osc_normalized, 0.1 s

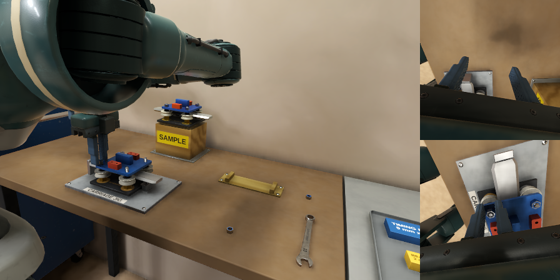R 271 32 82, 0 0 -100, 100 0 0, 18. L 387 201 152, 0 0 -100, 97 -26 0, 70. Base. Camera -208 -482 365, 87 38 -32, 41 -91 6

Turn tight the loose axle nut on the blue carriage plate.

[-0.007, -0.060, 0.000, 0.000, 0.000, 0.000, 0.67, 0.000, 0.000, 0.000, 0.000, 0.000, 0.000, -0.28, 0.000, 0.000, 0.000]
